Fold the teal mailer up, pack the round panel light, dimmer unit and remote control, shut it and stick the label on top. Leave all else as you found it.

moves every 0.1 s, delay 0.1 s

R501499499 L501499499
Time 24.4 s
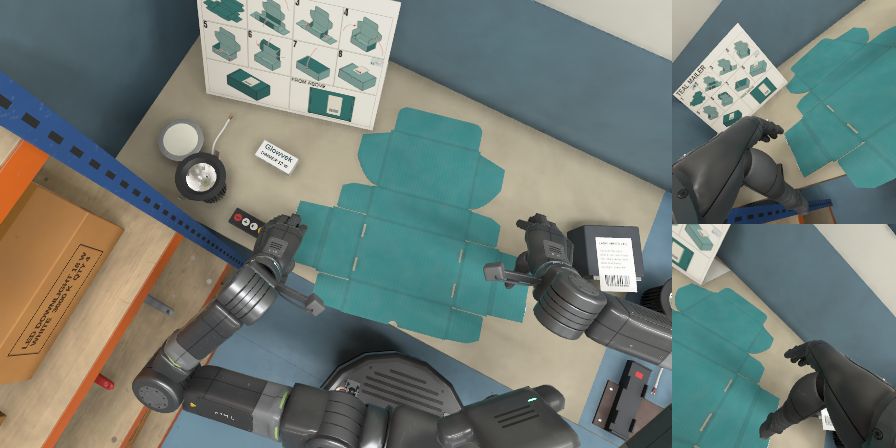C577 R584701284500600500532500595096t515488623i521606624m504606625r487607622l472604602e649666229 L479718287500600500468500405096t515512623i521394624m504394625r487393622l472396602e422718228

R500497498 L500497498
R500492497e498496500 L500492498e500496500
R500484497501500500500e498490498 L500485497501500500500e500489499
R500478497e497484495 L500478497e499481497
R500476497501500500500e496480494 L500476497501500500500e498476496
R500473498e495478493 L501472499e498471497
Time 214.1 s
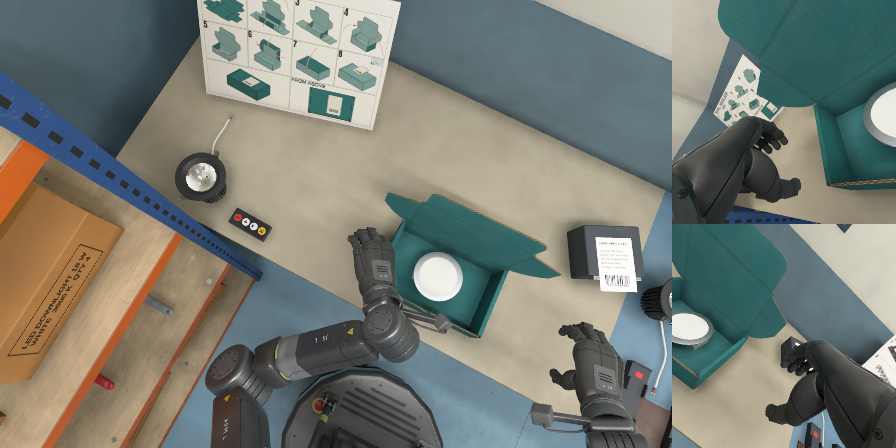C577 R601705240504599513532487594057t516511625i521582625m504583625r488585622l473587609e616711156 L516718284475595520487517402054t515488624i521419625m504418625r487418621l472416609e457710228

R500499499
hold
hold
R500499498
L501499499
hold
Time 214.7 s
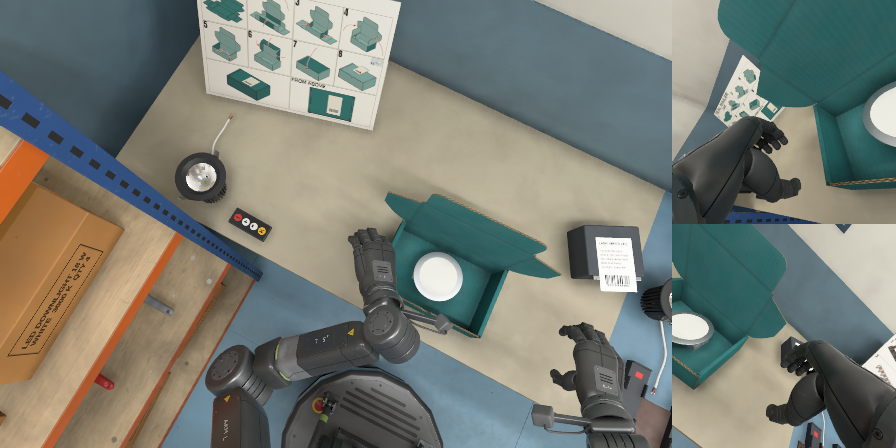C577 R601704239504599513532486594060t515509625i521584625m504584625r488585622l473587609e616711156 L516718284475595520486517402054t515488624i521419625m504418625r487418621l472416609e457710228

hold
hold
Le503504496
Le512513486
Le520520477
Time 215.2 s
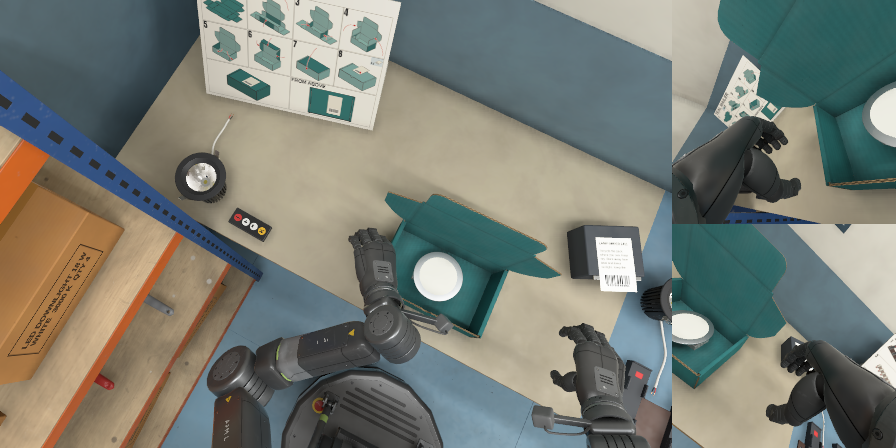C577 R601704239504599513532486594060t515509625i521584625m504584625r488585622l473587609e616712156 L517718284475595520486517402054t515488624i521419625m504418625r487418621l472416609e458710228

Le525521473
Le527519472
L500499500501500500500e529517472
Le526513476
hold
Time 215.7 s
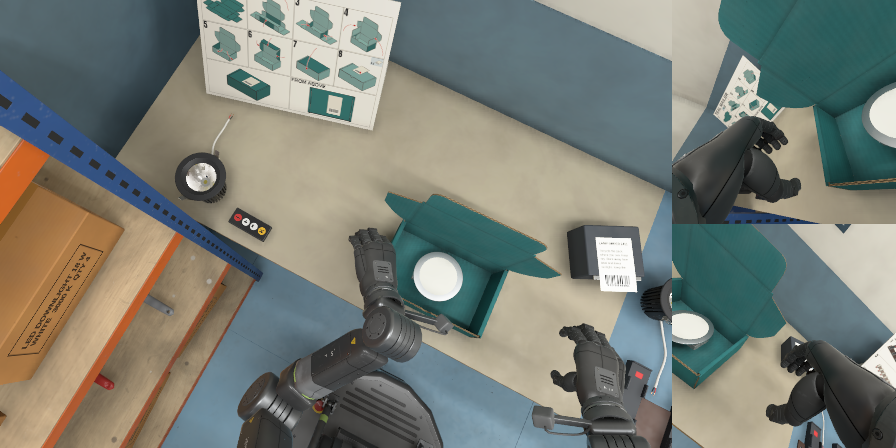C577 R601704239504599513532486594060t515509625i521584625m504584625r488585622l473587609e616712156 L517718284475595520486517402054t515488624i521419625m504418625r487418621l472416609e470719215

hold
R500499500
hold
hold
L490503506499500501500
L479506514498500502500l500499500
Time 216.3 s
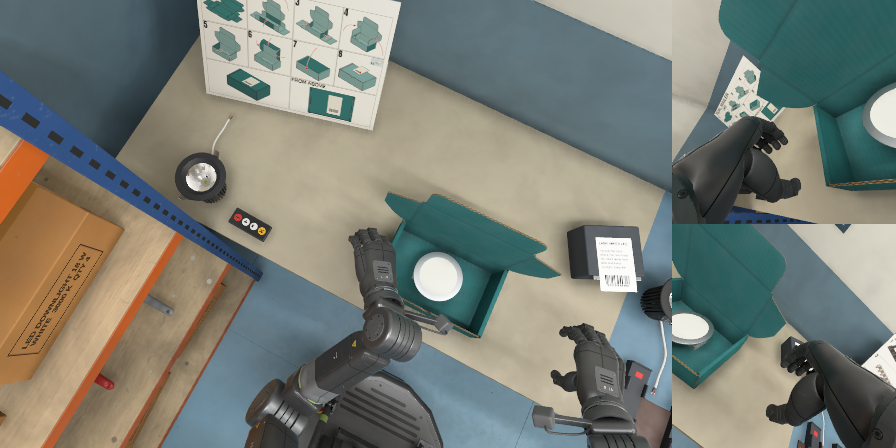C577 R601704239504599513532486594060t515509625i521584625m504584625r488585622l473587609e616712156 L517718284475595521486518403054t515488624i521419625m504418625r487418621l472416609e474721212

L466510523497499503500
L460511528497500503500t500501500i500499500r500499500
L455513530497501503500
L454512529496502502500
L452512525496504500500
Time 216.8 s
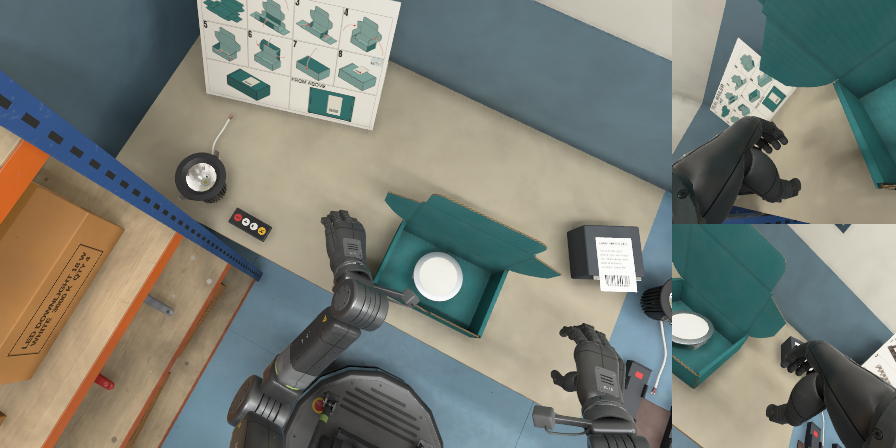C577 R601704239504599513532486594060t515509625i521584625m504584625r488585622l473587609e616712156 L501723295471594516485512402055t515488624i521418625m504418625r487418621l472415609e464719215

L449511521495508498500
L446511516495512496500
L445509512494515495500
L444509509494517493500
L446507507494517492500
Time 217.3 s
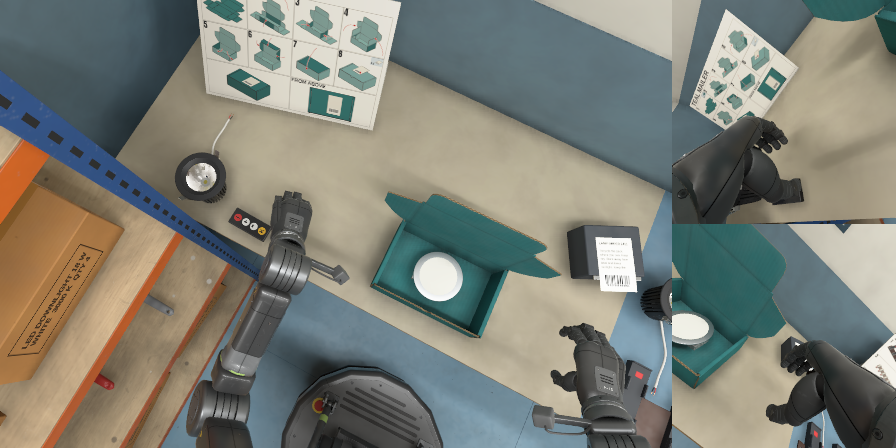C577 R601704239504599513532486594060t515509625i521584625m504584625r488585622l473587609e616712156 L475729305476596511470503405055t515488624i521418625m504418625r487417621l472415609e445714214

L454505505495514493500
L465503504496511495500
L482502502498507497500
L494500501
hold
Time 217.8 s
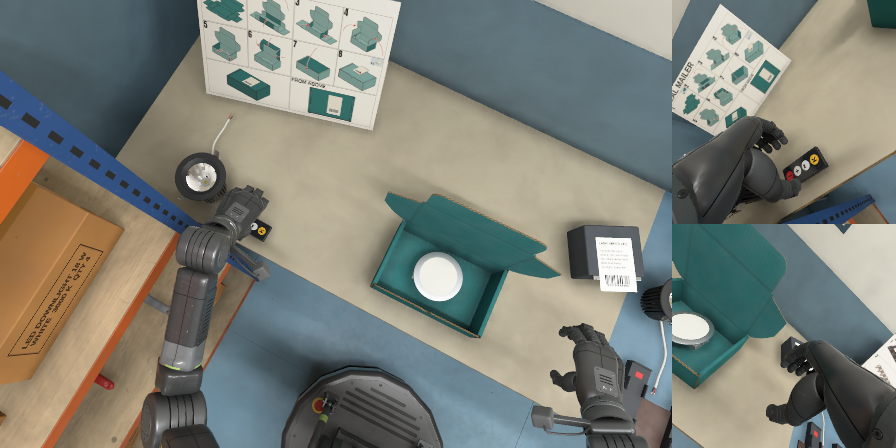C577 R601704239504599513532486594060t515509625i521584625m504584625r488585622l473587609e616712156 L454732308488599507450500414055t515488624i521418625m504418625r487417621l472415609e430706213

hold
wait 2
L501499499
L502499499
hold
hold
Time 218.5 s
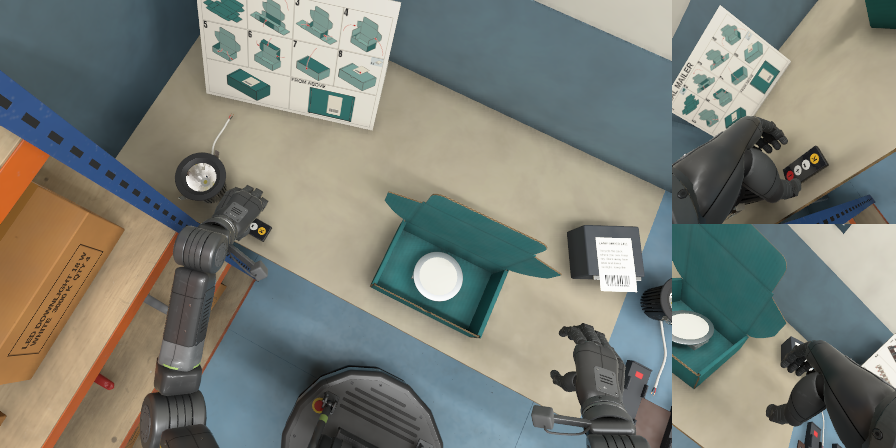C577 R601704239504599513532486594060t515509625i521584625m504584625r488585622l473587609e616712156 L455733308488599507449500414055t515488624i521418625m504418625r487417621l472415609e430706213

hold
L501511499500499500500
L501522499
L501529498499499500500
L500525500500499500500t500499500i500501500r500501500l500501500
L500520500
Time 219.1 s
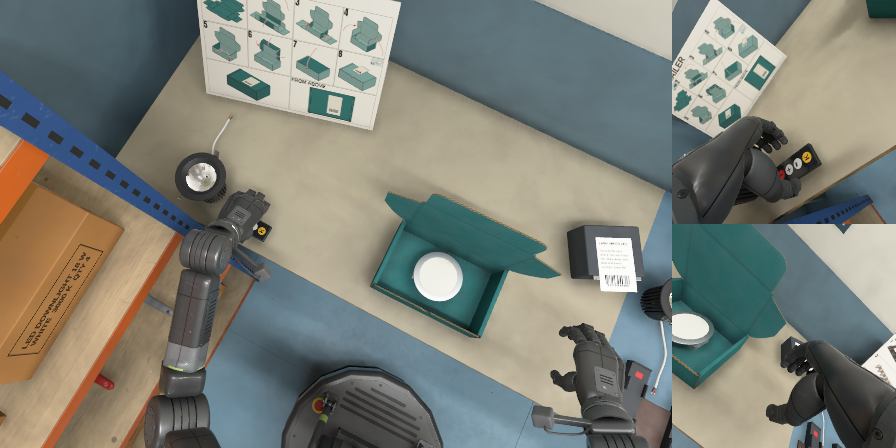C577 R601704239504599513532486594060t515509625i521584625m504584625r488585622l473587609e616712156 L455740308488599507450500413055t515488624i521418625m504418625r487417621l472415609e431708211

L500514499
hold
L501501499
hold
Lt500494500i500506500m500506500r500506500l500506500
Lt500489500i500511500m500511500r500511500l500512500
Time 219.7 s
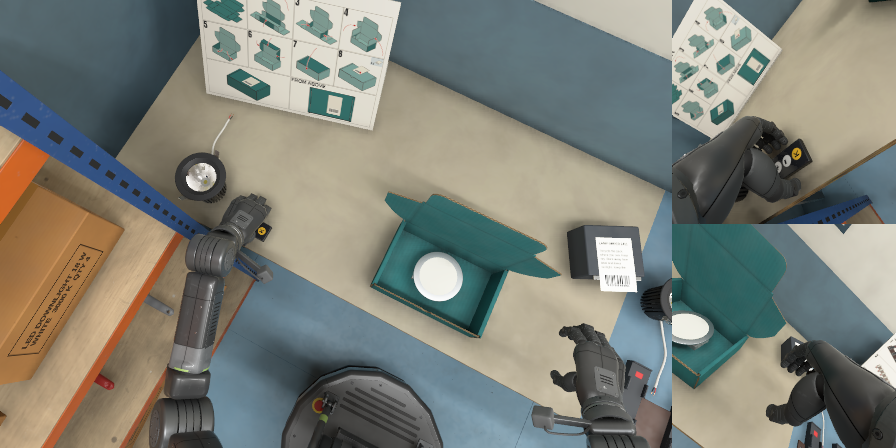C577 R601704239504599513532486594060t515509625i521584625m504584625r488585622l473587609e616712156 L455746307488599507451500413054t515488624i521419625m504418625r487418621l472416609e432710209

Lt500488500i500512500m500512500r500512500l500512500
Lt500498500i500501500m500501500r500505500l500504500
Lt501492498i500502499m500501499r500503500l500501500
Lt501484496i500506498m500502498
Lt501481495i500509498m500505498l500501500
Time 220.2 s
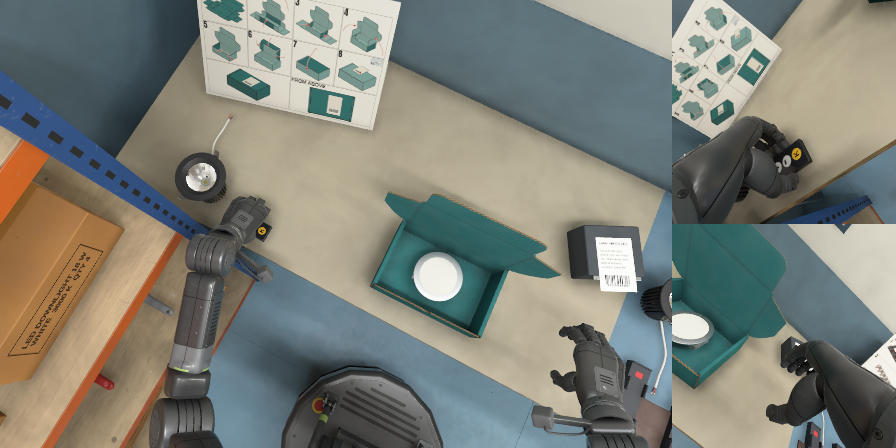C577 R601704239504599513532486594060t515509625i521584625m504584625r488585622l473587609e616712156 L455746307488599507451500413038t515480624i521426625m504426625r487429621l472427609e432710209

hold
Li500512498m500507498r501503500l500502500
hold
hold
L501489500
L504478499
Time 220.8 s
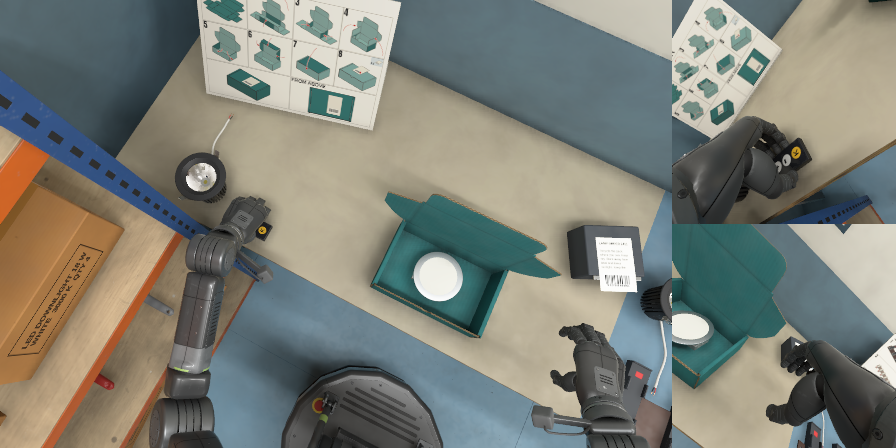C577 R601704239504599513532486594060t515509625i521584625m504584625r488585622l473587609e616712156 L455746307488599507451500413035t516477624i521427625m504427625r488430622l472429609e432710209

L516468498
L527467496
L530472496
L525479496
L515488497
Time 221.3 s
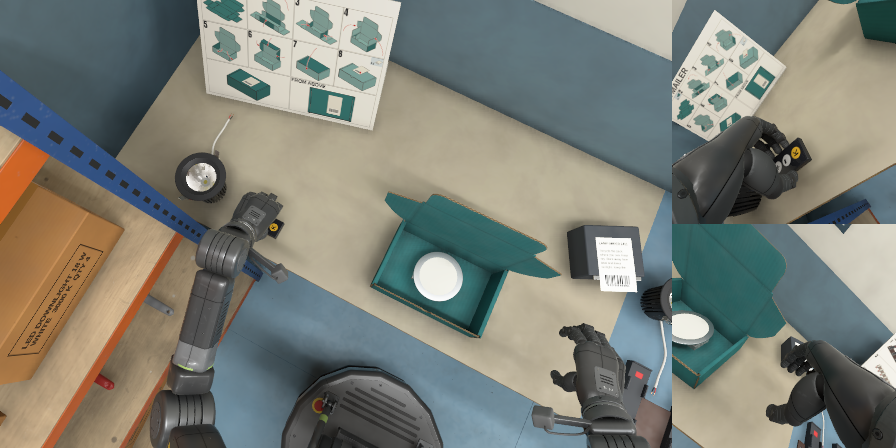C577 R601704239504599513532486594060t515509625i521584625m504584625r488585622l473587609e616712156 L464733306488599507451500413035t515477624i521427625m504427625r488431622l472429609e433709213

hold
hold
hold
L513495498500497501500
L528491496500495501500
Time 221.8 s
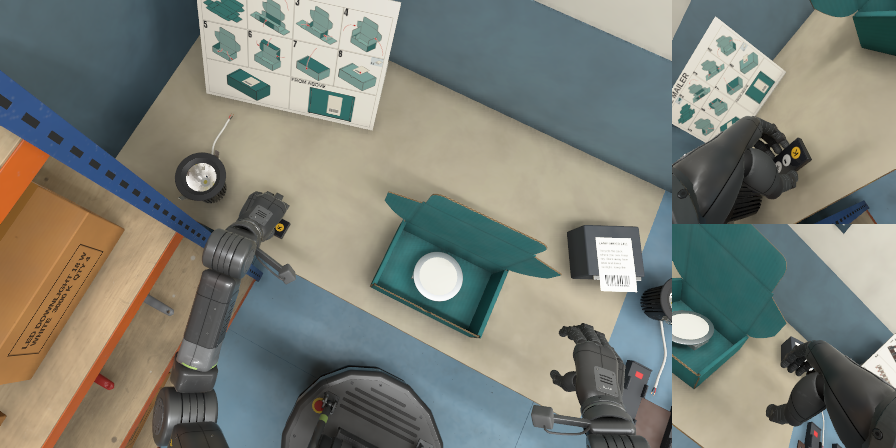C577 R601704239504599513532486594060t515509625i521584625m504584625r488585622l473587609e616712156 L467731306488599507451500413035t515477624i521427625m504427625r488431622l472429609e434709214

L544487494501493502500e527509510
L552485492501492502500e534510513
L557485490501493501500
L558486487500495501500
L557488483500497500500t500483496i499510498m501506499
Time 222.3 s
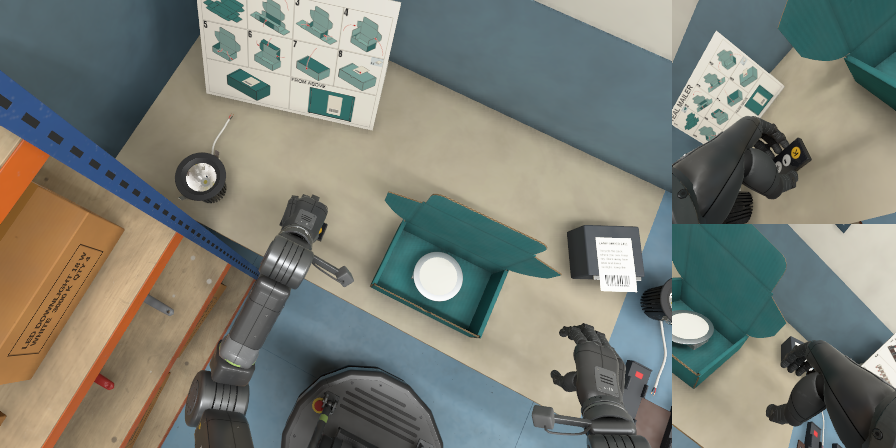C577 R601704239504599513532487594060t515509625i521584625m504584625r488585622l473587609e616712156 L490725302485599506462500408035t515477624i521427625m504427625r488431622l472429609e447712219

L556490480
L555493478500501499500
L554493476499502498500r500503499
L553495476499503498500
L554496476499503499500
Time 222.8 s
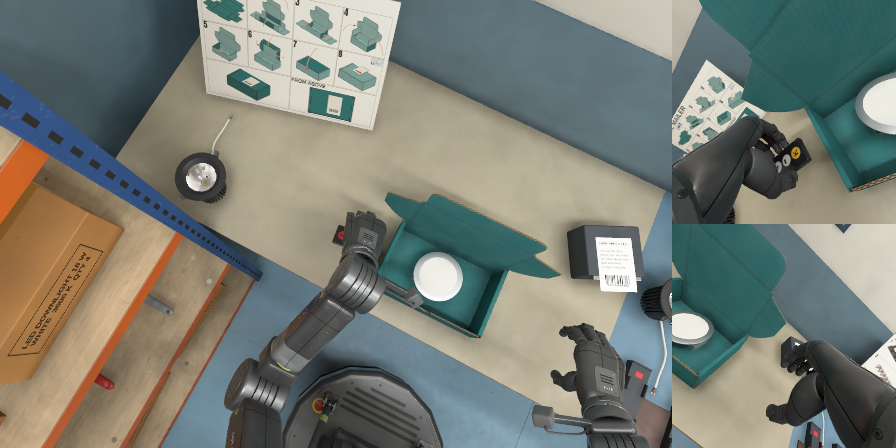C577 R601704239504599513532486594060t515509625i521584625m504584625r488585622l473587609e616712156 L517721292486599505462500407035t515477624i521427625m504427625r488431622l472429609e464715223

L555497477500504500500
L555498477500504499500e527495508
L555499477500503499500e517488517
L553501478500503500500e515484521
L550510481500503500500e516486517
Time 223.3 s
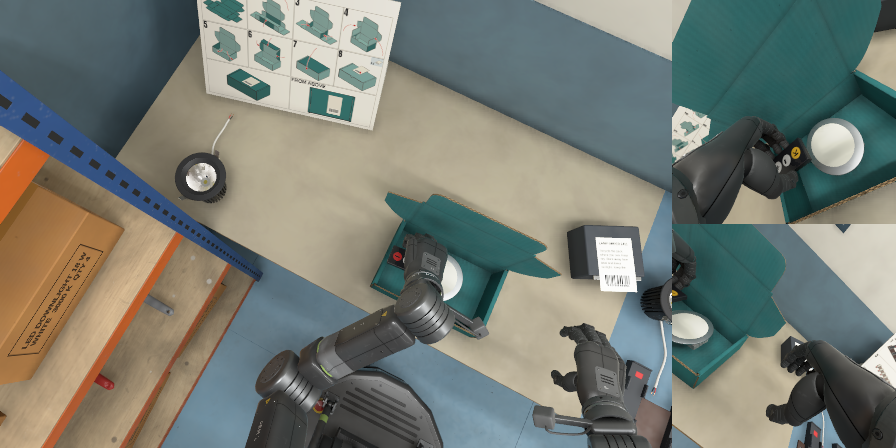C577 R602704239504599513532486594060t515509625i521584625m504584625r488585622l473587609e616712156 L545720280487599506457500410035t515477624i521427625m504427625r488431621l472429609e479714226

L543520486500503499500e511488515
L526528494e500493510
L511530500e495498503
L501526502
L499518501
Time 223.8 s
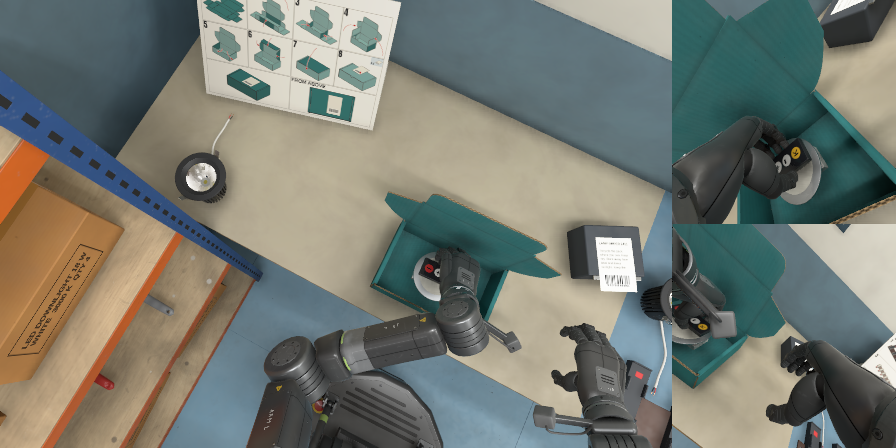C577 R602704239504599513532486594060t515509625i521584625m504584625r488585622l473587609e616712156 L560732276487599507454500411035t515477624i521427625m504427625r488431621l472429609e483709232

L498509500
L499503499500500500500
hold
hold
hold
Lt500491498i500505499m500503499r500501500
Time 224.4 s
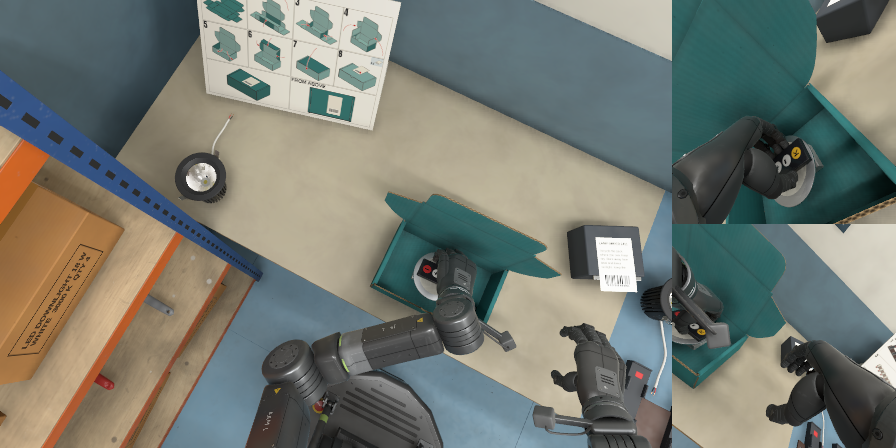C577 R602704239504599513532487594060t515509625i521584625m504584625r488585622l473587609e616711156 L560736276488599507454500411035t515477624i521427625m504427625r488431621l472429609e482710231

Lt499500500i500501500m500501500r500500501
Lt500501500i500499500m500499500r500499500l500499500
Lt500501500i500498500m500498500r500498500l500498500
Lt500501500i500497500m500497500r500497500l500497500
L499499500t500502500i500497500m500497500r500496500l500496500
Lt500508500i500493500m500494500r500490501l500489500
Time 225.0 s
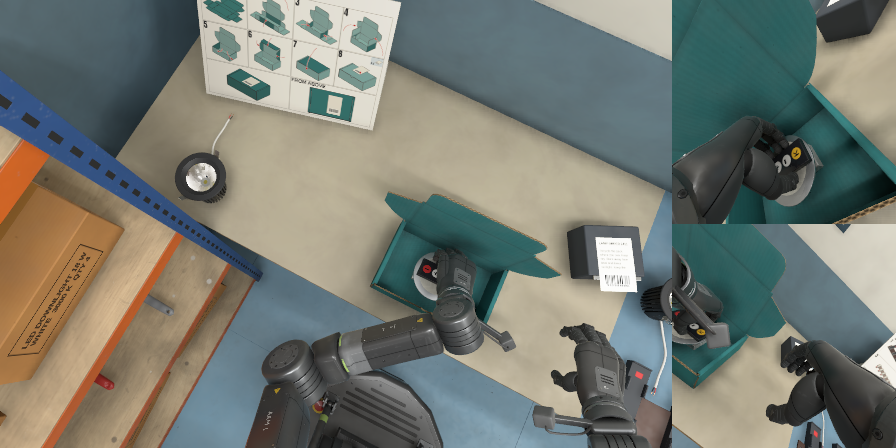C577 R602704239504599513532487594060t515509625i521584625m504584625r488585622l473587609e616711156 L560736276488599507454500411039t515480624i521426625m504425625r488431621l472428609e482710230

Li500492500r500488500l500490500
Li500492500m500496500r500491500
Li500497500r500496500
Li500501500l500499500
hold
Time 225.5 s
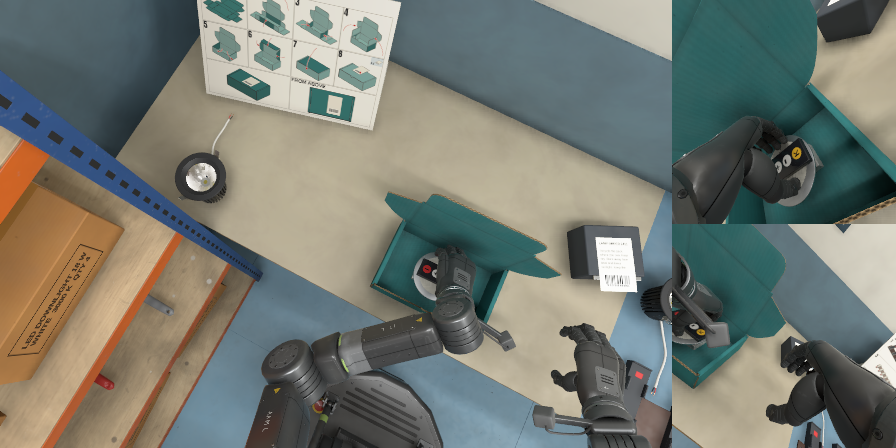C577 R602704239504599513532487594060t515509625i521584625m504584625r488585622l473587609e616711156 L560736276488599506454500411054t515487624i521416625m504419625r488418621l472417609e481710231

L499495499i500502500
L499489498
L498477497
L496464495
L487458497498503498500t500501500i500499500m500499500r500499500l500499500
L474462502496509496500
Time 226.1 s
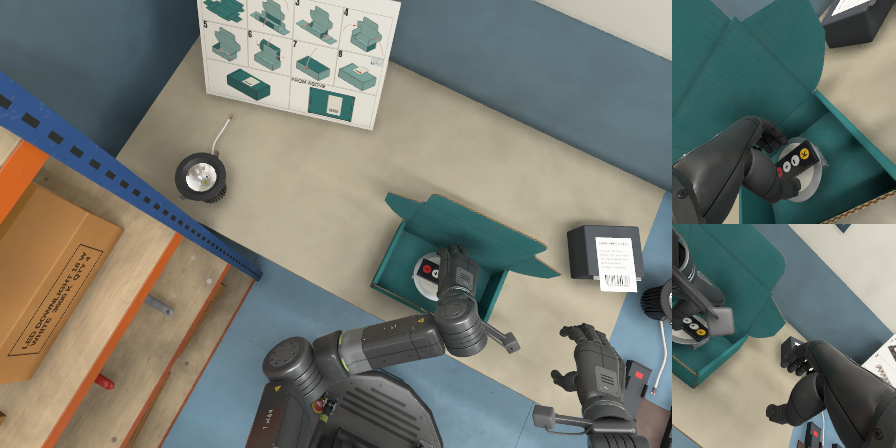C577 R602704239504599513532487594060t515509625i521584625m504584625r488585622l473587609e616711156 L559728275488599507454500411054t515488624i521418625m504419625r488418622l472416609e482709232

L459473509494513494500t500503500i500498500m500497500r500498500l500498500
L451484514493517492500r500498500
L448492517492518491500t500503500i500497500m500497500r500497500l500498500
L448495517492519490500l500498500
L453495516493517491500t500502500i500498500m500498500r500498500l500498500
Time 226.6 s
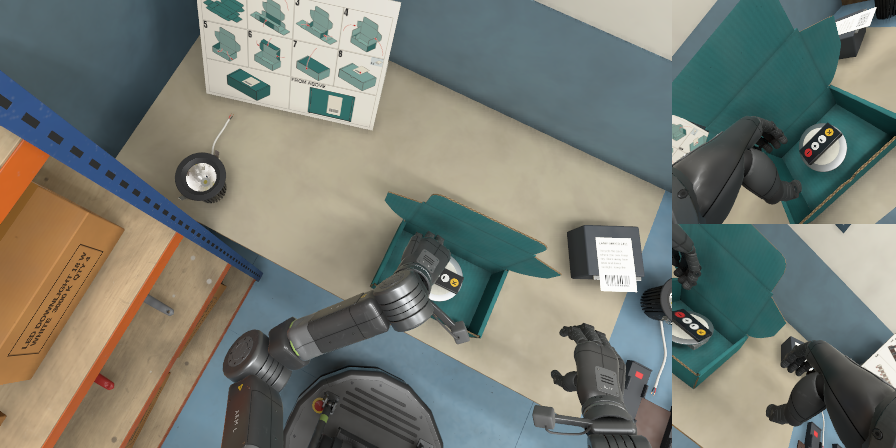C577 R602704239504599513532486594060t515509625i521584625m504584625r488585622l473587609e616712156 L543716279498600500438498422059t515490624i521417625m504416625r488416622l472414609e463705235

L463495512494513493500
L476496508496509495500r500499500
L489498503
hold
hold
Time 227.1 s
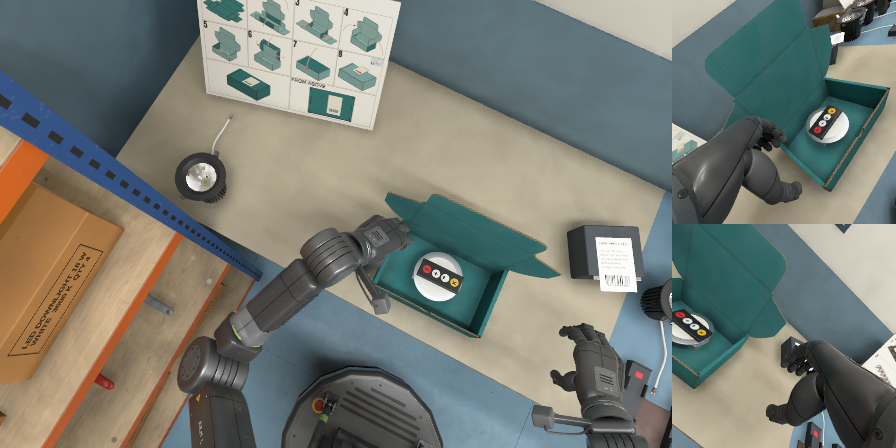C577 R601704239504599513532486594060t515509625i521584625m504584625r488585622l473587609e616712156 L525714285509599489421500439063t515492624i521414625m504414625r488413622l472411609e447702234

hold
R492494506t500501500i500499500m500499500r500499500l500499500
R482487514501500499500t501507500i500496500m500498500r500497500l500497500
R471480523502500499500t500503500i500497500
R465476528t501509499i500495500m500497500r500496500l500496500e488484544
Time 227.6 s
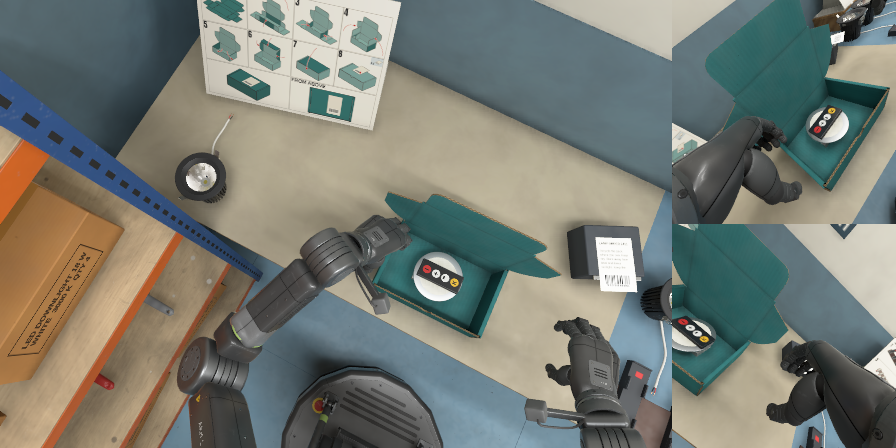C577 R597701243505599514532486594055t515512625i521582625m504583625r488583622l473585609e614711160 L525714285509599489421500439063t515492624i521414625m504414625r488413622l472411609e447702234

R462474531502500500500t500501500i500498500r500498500e497472547
R462473532502500499500t500505500i500497500r500496500l500496500e505463546
R462473531503500499500t500514498i500491499m500495499e505458544
R462473531t500503500i500496500m500495500r500495500l500496500e502454543
R464473532502500500500t500503500m500497500e499451540
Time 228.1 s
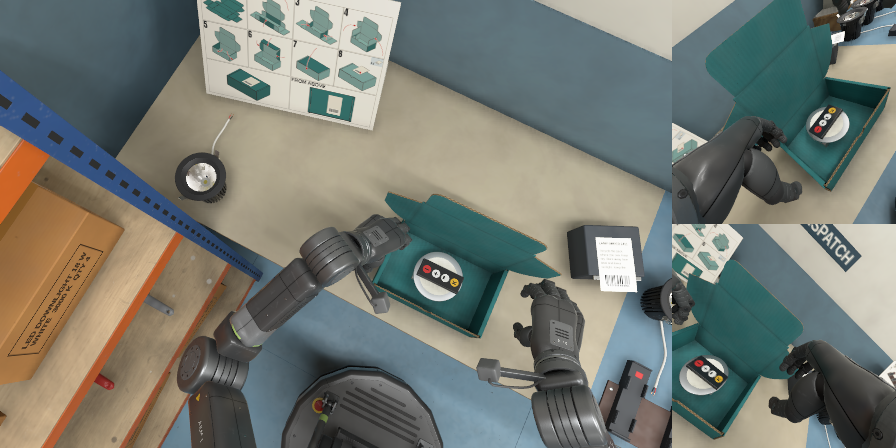C577 R580690257506598516532482593044t515519624i521577625m504580625r488579622l473580609e612696183 L525714285509599489421500438063t515492624i521414625m504414625r488413622l472411609e447702234

R469472534t500506499i500496500m500496500r500496500l500496500e497447537 L501501499
R481470539500500501500t500499500i500499500e499443532 L501504498
R496469543499500502500t500504500i500497500m500498500r500496500l500496500e500442525 L501508498
R511470543497500502500t500496501m500499500r500498500e497452518 L501510498
R518473541497500502500t500501500r500496500l500497500e492464514 L501513499
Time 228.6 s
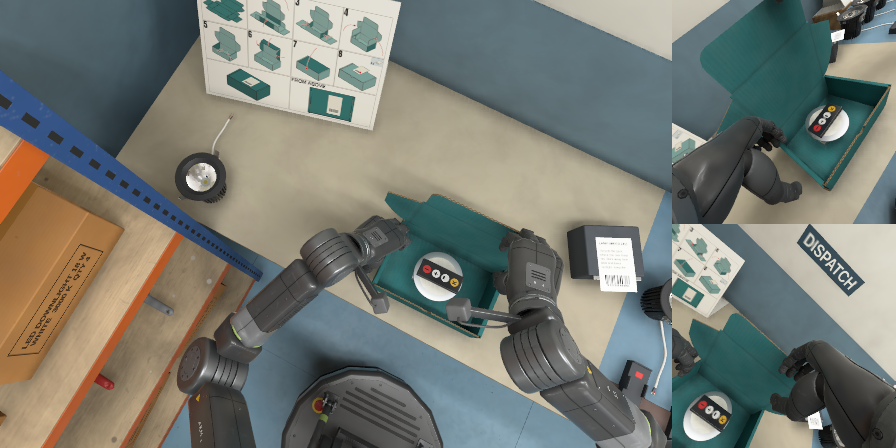C577 R568677277507598516532482593033t515525624i521572625m504574625r488573622l473575609e611670200 L525716285509599489421500438063t515492624i521414625m504414625r488413622l472412609e447702233

R516487530498499502500t501510498i500494499m500497500 L500515498
R510500518499499501500t499500500i500498500m500496500 L500515499
R505506507t500505499i500497500m500498500 L500510498
Rt499494501i500502501m500498500
hold
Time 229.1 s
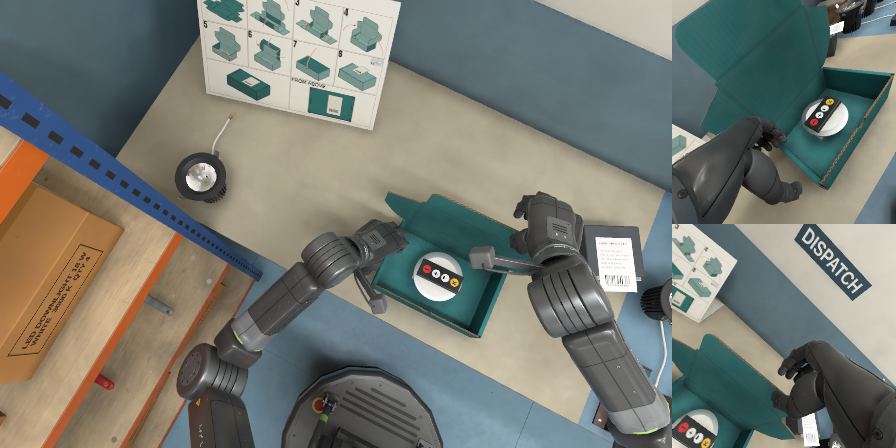C577 R573672290505599512532487594026t515529624i521568625m504570625r488570622l473572609e608660205 L525724285509599489421500438063t515492624i521414625m504414625r488413622l472412609e446705230

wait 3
R501499498
hold
L500498499
R501498498
hold
hold
R500508498t501503500i500497499r500499500l500498500 L500502499
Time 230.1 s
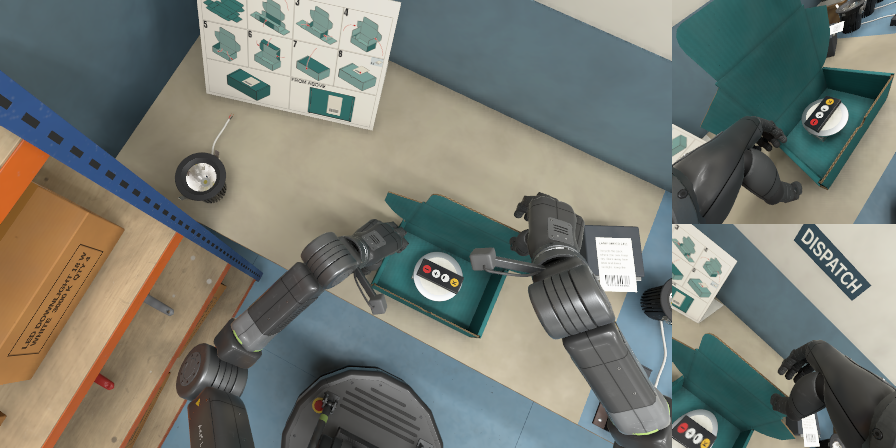C577 R574672290505599512532487594030t515524624i521569626m504569625r488570622l473572609e609660204 L525723285509599489421500438063t515492624i521414625m504414625r488413622l472412609e446705230

R500517498t501507499i500495499m500499500r500497500l500497500 L500505498
R501525498t500501500i500498500m499500500 L501508498
R501524498t500507498i500496499m500498499r500497500l500497500 L501508499
R501522498t500499500i500500501m500498500 L501507499
R500517499t500503500i500498500m500499500 L500505499
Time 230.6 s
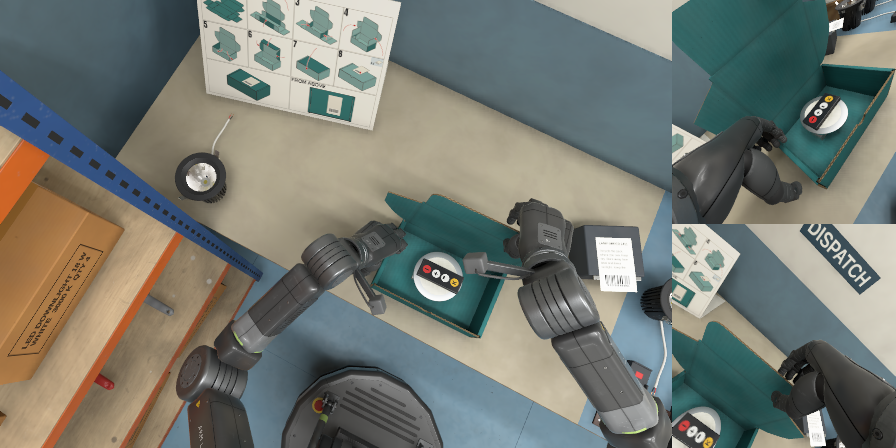C577 R574679290505599512532487594024t515528624i521566625m504569625r488567622l473570609e609666203 L525726285509599489421500438063t515492624i521414625m504414625r488413622l472412609e446705229

R500510499t501509498i500495499m500498500 L500504498
Rt500499501i501500500m500499501 L500504498m500498501
Ri500502500m500498500
Rt499496502i500500501r500497500l500498500
Rt500502501i500496501m500495500r500495500l500496500
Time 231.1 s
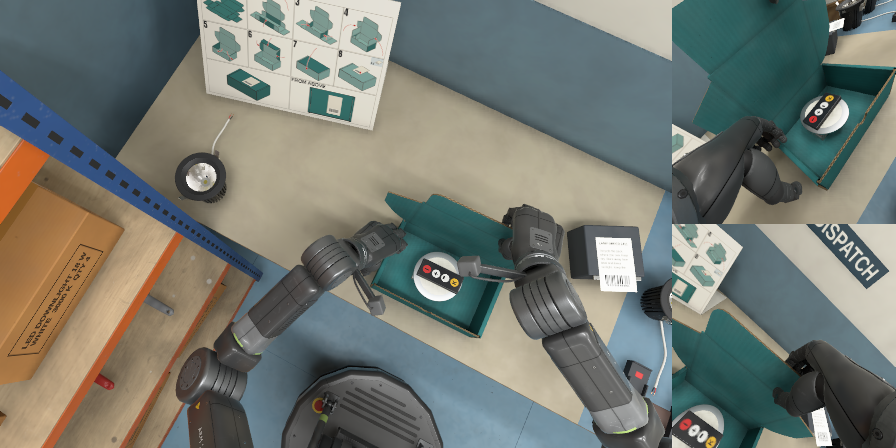C577 R573686290505599512532487594019t515532624i521564625m504566625r488566622l473568609e609669202 L525727285510599490421501438063t515492624i521414625m504415624r488413622l472412609e446706228

Rt500505500i500495500r500495500l500496500 Lm499497502
Rt500506500i500494500m500495500r500495500l500496500
Rt500505500i500493500m500495500r500495500l500496500
Rt500505500i500494500m500495500r500495500l499496500 Lm499496502
Rt500505500i500493500m500495500r500495500l500496500
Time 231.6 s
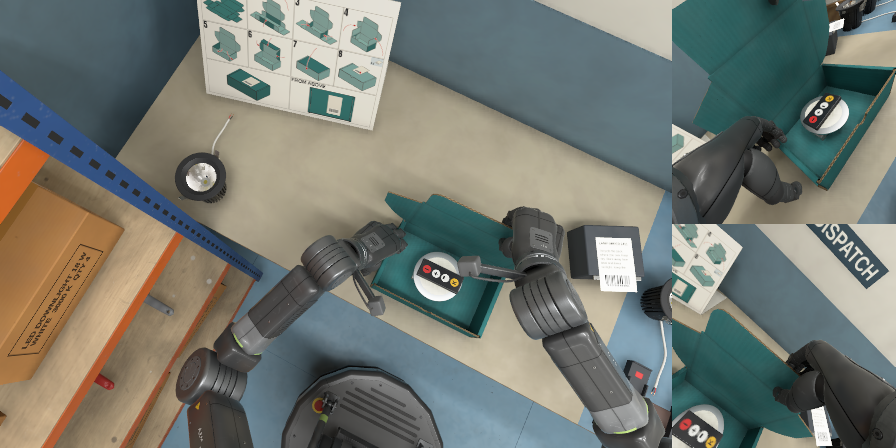C577 R573685290505599512532487594008t515536625i521558626m504560625r488559622l473563609e609669202 L525727285510599490421502438063t515492624i521414625m504415625r488413622l472412609e446706228

Rt500505500i500495499m500495500r500495500l500496500
Rt500500499i500498499m500495500r500495500l500495500 Lm499495502
Rt500500499m500495500l500495500
Rt502521492i499489496m500497498r500494500l500491500
Rt504537483i498482492m500494496l500493500
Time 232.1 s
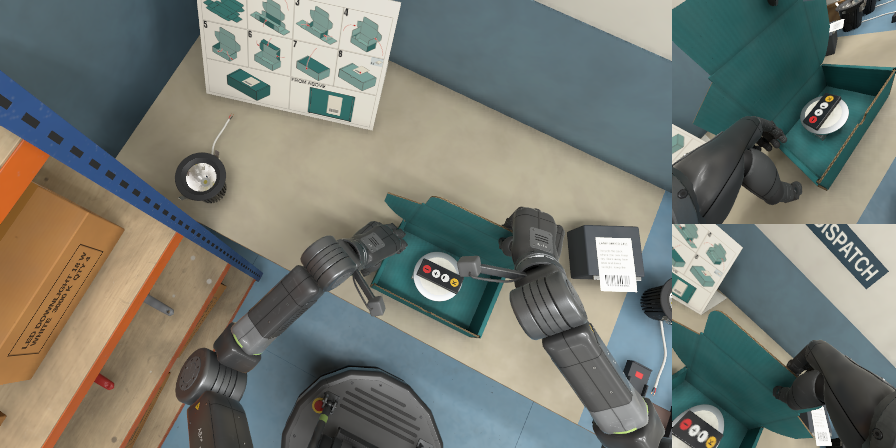C577 R573685290505599512532487594002t515536625i521552626m504552626r488551622l473556609e609669202 L525727285510599490421502438063t515492624i521414625m504415625r488413622l472412609e446706228

R501499499501500500500t506547473i498476488m501492494 Lm500494501
R500500497505500499500t506544474m501493496r501494497
R499500495511500497500t505542475i496474487m501492495r501492496
R498501493516500495500l501498499
R497501492518500494500e513515486 Lm499494501
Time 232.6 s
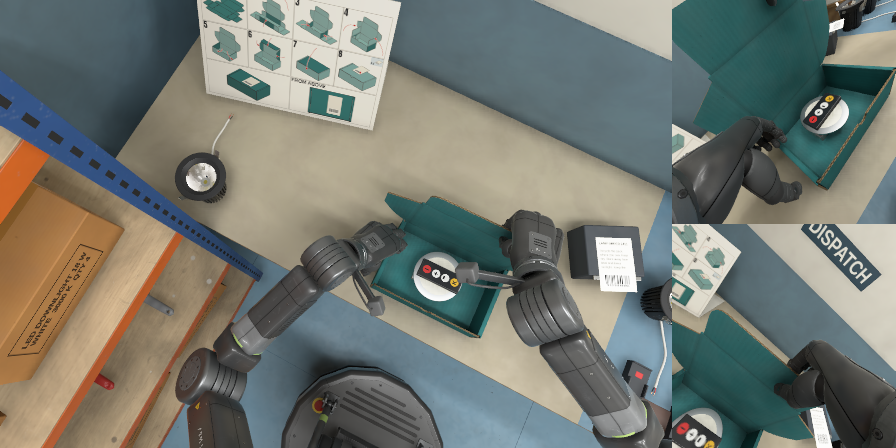C577 R573685289506598519532480593000t516540624i521552626m505551624r487549623l472549609e611671200 L525727285510599490421502438063t515492624i521414625m504415625r488413622l472412609e446706228

R497502491519500494500e512515486 Lm499494501
R497503491520500493500
R497504492521500493500 Lm499494501
R497505492521501494500 Lm499494502
R498506493521501494500
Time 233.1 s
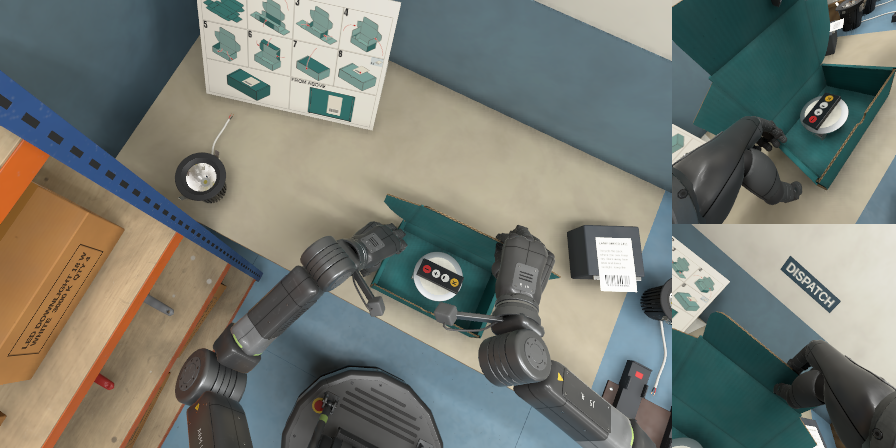C577 R572686286517585549527448581000t516540625i521552626m505551624r487548622l472549609e616679193 L525727285510599490421502438063t515492624i521414625m504414625r488413622l472412609e446706228

R498506493521500494500 Lm500494502
R499507494521500494500m500493496r503492496e503517486
R499508495521500494500e501516488
R499509495522500494500e499516488
R499509496522500495500e496516489
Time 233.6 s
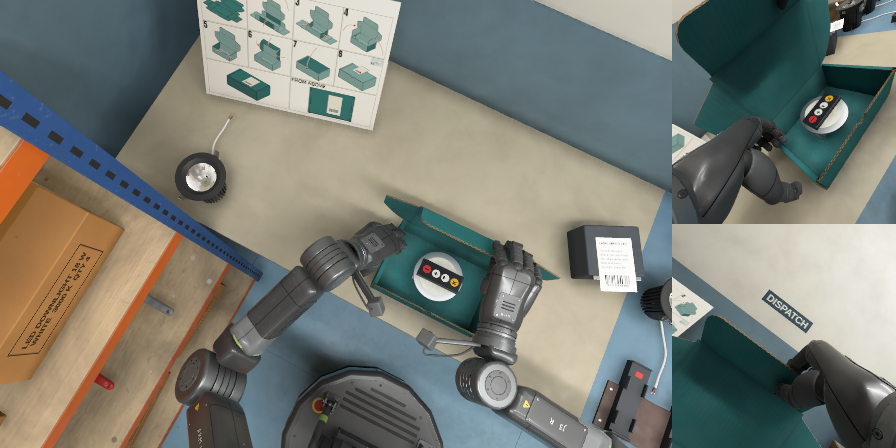C577 R570687283526562574519421559000t515540625i522552626m504551624r488549622l472549609e618687187 L525727285510599490421502438063t515492624i521414625m504414625r488413622l472412609e446706228

R499509496521500495500e495515491 Lm499494501
R499510497521500495500e493514494
R500510497521500495500e492512496
R500511498521500495500
R500511499522500495500
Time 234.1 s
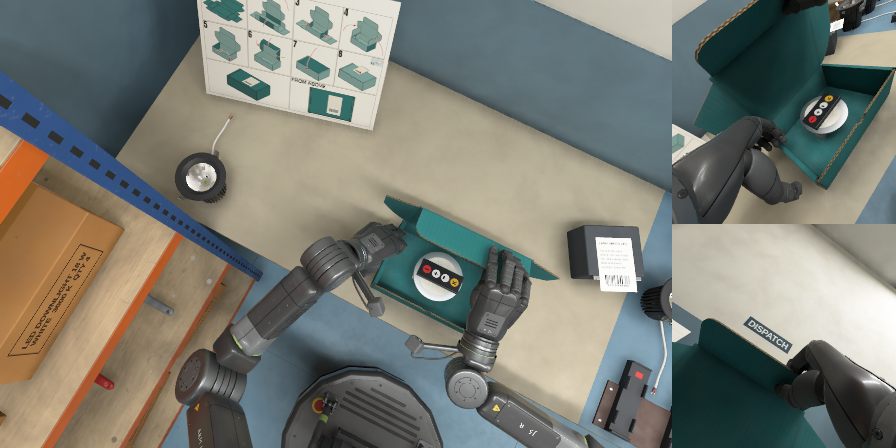C577 R569690281532529590508404528000t515540625i522552626m504551624r488550623l472551610e616694183 L525727285510599490421502438063t515492624i521414625m504413625r488413622l472412609e446706228

R500511499521499495500
R501510500519499495500
R501509500516499496500i497476488m501493496r501490494
R501506501511499499500
hold
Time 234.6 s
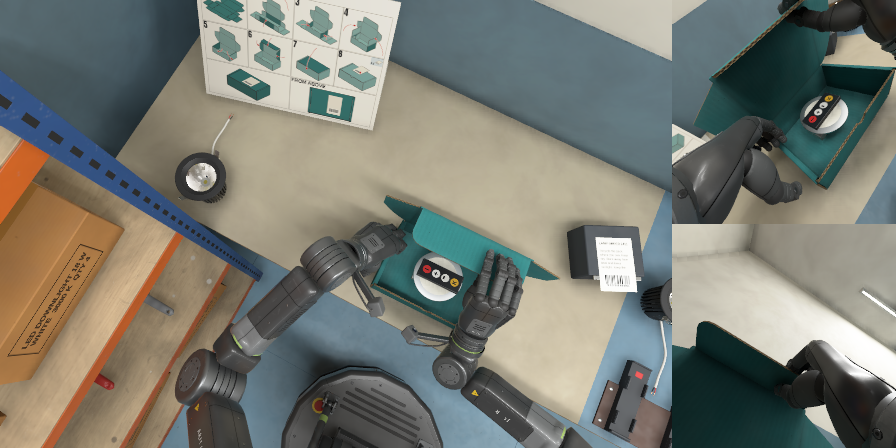C577 R569692280533495594496400496000t515540625i521551626m504552624r488551623l472552610e609697184 L525727285510599490421502438063t515492624i521414625m504413625r488413622l472412609e446706228

R501502501
hold
hold
hold
R501502501500499502500t503523490i499488495m500496498r502494497l501497499
R501503501t500499500i500499500m500499500r500499500l500499500 Lm500494501
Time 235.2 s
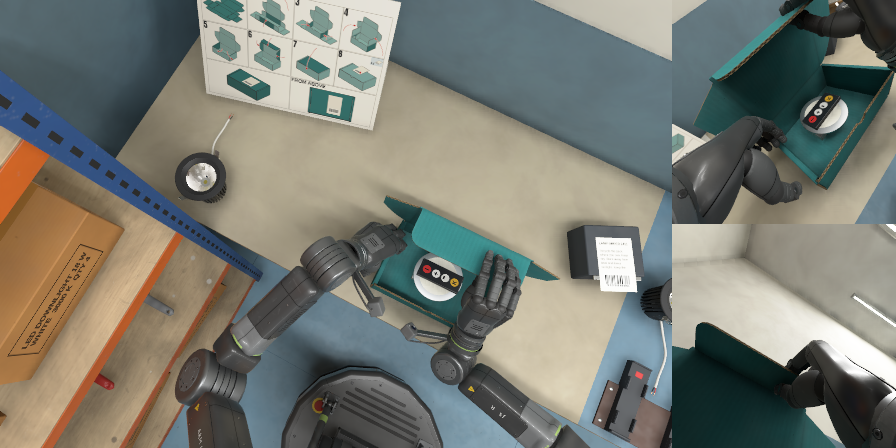C577 R569693280533491594496400492000t515540625i521551626m505552624r487551622l472552610e608698184 L525727285510599490421502438063t515492624i521414625m504413625r488413622l472412609e446706228

R500503500499499502500i500501500m500501500r500501500l500501500
R500504500i499500500
R500505501498499502500t500500499i499500500r500500499l500501500
R500505501m500500499r500500499l500501500
R500505501498500502500t500494500i500507499m500506500r500507499l501506499
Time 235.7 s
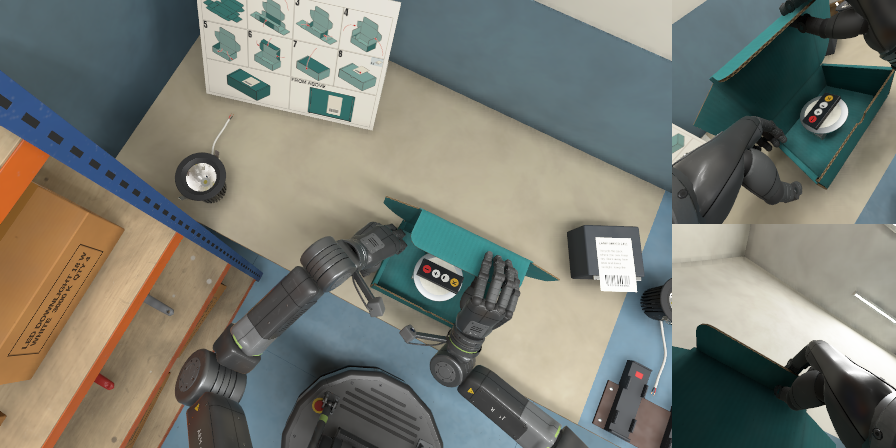C577 R568693280532493594497400494002t514538624i521554627m505555625r486554623l472555610e608698184 L525727285510599490421502438064t515492624i521414625m504413625r488413622l472412609e446706228

R500505501t500497500i500508499r500505499l500508499
R500505501498500501500t501493500i500511496m500511500r502510498l501511498
R501504501498500501500t501499500i500507497m500507500r501505499
R501504500497500501500t501494500i500510497m499511500r502508498l501508498 Lm499495502
R501504500497500502500t500495500i500508498m499507500r502507499l502507498
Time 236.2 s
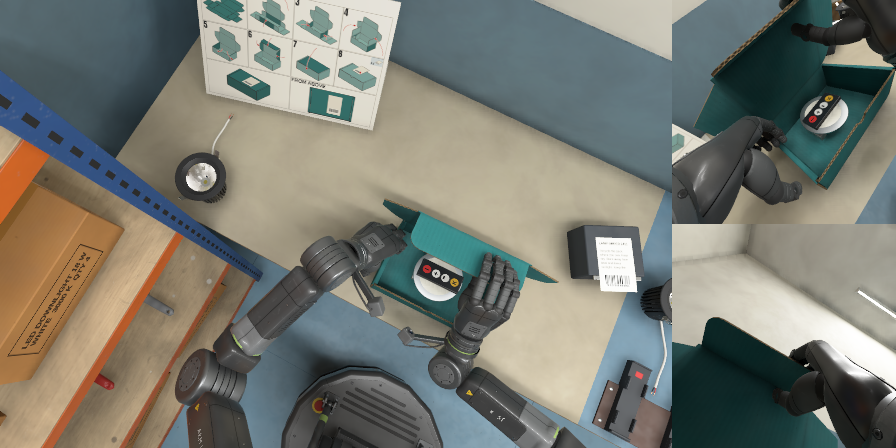C577 R568695280532496595498400496019t515532624i521567624m505566625r487566621l473568609e608699183 L525727285510599490421502438063t515492624i521414625m504413625r488413622l472412609e446706228

R501505499497500502500t500490500i500510499m500508500r502511498l502512498
R501505499496500502500t500493500i500502502m500502500r502508499l502508499
R500505498495501501500t500492500i500501503m500504500r499504501l501506499e503499499
R500505498495501502500t500494500i500499502l501503500
R500505498495500502500t500494500i500502501m500504500r498501502l500508500
